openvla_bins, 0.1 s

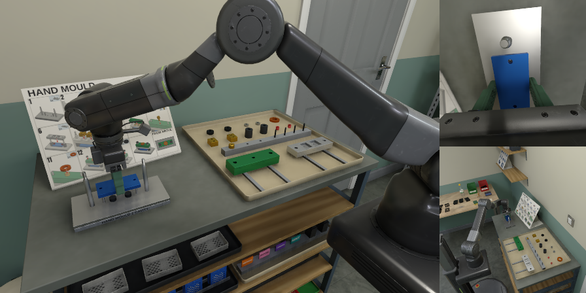R -270 97 703, -2 88 48, 47 43 -77, 55. Base. Camera 499, 3 -88 -48

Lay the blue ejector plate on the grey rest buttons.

128 129 129 128 128 128 105 128 128 128
